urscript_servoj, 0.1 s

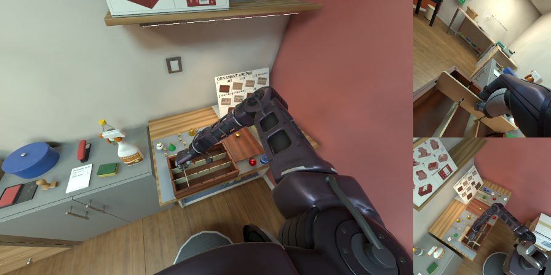R joints 89 26 -140 87 11 19 61, 452 -30 106, 0 15 -99, 4 99 15, 0, tips 13 34 104, 21 43 106, 5 44 105, -8 36 47, -17 32 45. Torso joints 827. Base. Head -20 50. Camera 124 -28 704, 60 -22 -77, -34 -94 0
servoj([1.5480, 0.4586, -2.4492, 1.5267, 0.1913, 0.3295, 1.0601])
rq_move(255)
set_thumb([0.013, 0.034, 0.104])
set_index([0.021, 0.043, 0.106])
set_middle([0.005, 0.044, 0.105])
set_ring([-0.008, 0.036, 0.047])
set_little([-0.017, 0.032, 0.045])
set_torso([0.827])
set_base([0.000, 0.000, 0.0000])
set_head([-0.3497, 0.8743])

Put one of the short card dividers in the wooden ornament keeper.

servoj([1.5253, 0.4568, -2.4418, 1.5065, 0.1887, 0.3326, 1.0511])
set_thumb([0.020, 0.071, 0.079])
set_index([0.013, 0.021, 0.094])
set_middle([0.004, 0.024, 0.092])
set_ring([-0.008, 0.035, 0.047])
set_little([-0.016, 0.032, 0.045])
set_base([0.000, 0.000, -0.0001])
